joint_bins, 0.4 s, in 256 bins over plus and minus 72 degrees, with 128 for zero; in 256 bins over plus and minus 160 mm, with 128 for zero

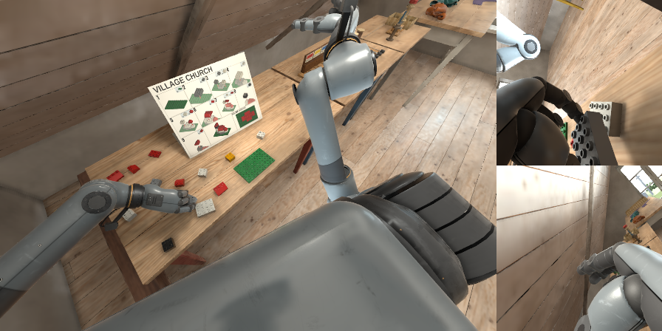R joints 5 24 11 141 -19 -68 112, 511 -403 460, 99 11 -6, 11 -98 14, 96, tips 17 -13 122, 29 106 123, 6 107 125, -18 107 121. L joints 16 65 -37 132 98 -56 -97, 387 77 70, 34 -41 -84, 67 73 -8, 38, tips 15 -7 124, 26 -79 125, 6 -44 64, -13 -42 57. Torso joints 601. Camera 113 -30 602, 49 -23 -84, -43 -90 0

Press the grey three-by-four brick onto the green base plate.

128 128 128 128 128 128 128 255 128 128 128 128 128 128 128 128 128 128 128 128 156 94 109 108 117 118 137 63 128 128 128 128 128 128 128 128 128 128 128 128 128
